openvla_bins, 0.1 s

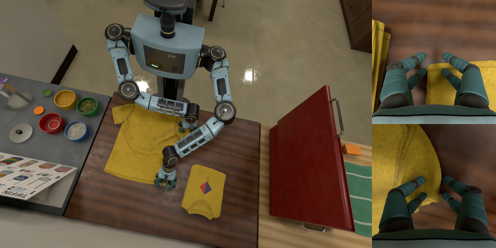R 9 25 1061, -10 38 92, 97 -15 17, 32, tips 19 -24 131, 19 24 131, -19 24 131, -19 -24 131. L -110 315 920, -19 80 58, -98 -22 -2, 31, tips 19 24 131, 19 -23 131, -19 -24 131, -19 24 131. Base. Camera 1783, 10 -38 -92

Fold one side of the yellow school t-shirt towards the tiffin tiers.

128 128 129 128 128 128 73 128 128 128 128 128 128 128 128 128 128 128 128 128 128 128 128 128 128 72 128 128 128 128 128 128 128 128 128 128 128 128 128 128 128
